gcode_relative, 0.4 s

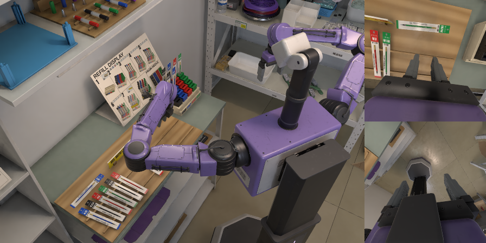R 383 -182 297, 0 0 -100, 0 -100 0, 94. L 499 304 114, 18 11 -98, 50 -87 0, 32. Base. Camera -520 662 1265, 62 -28 -73, -43 -90 -1

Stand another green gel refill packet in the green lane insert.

T2 G91 G1 X-59.2 Y62.2 Z-31.5 A-11.3 B18.7 C-2.4 S32.3
